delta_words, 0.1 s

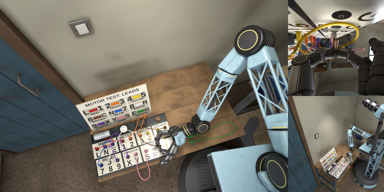R 9 1061 168, -85 37 -37, 38 -6 -92, 0, tips 0 -13 159, 30 94 176, 0 7 161, -30 95 176. Camera 1172, -6 91 42, 100 6 0

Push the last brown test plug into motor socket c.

R down 2 tipaway 0t500508495i500500500m500488492r500500500
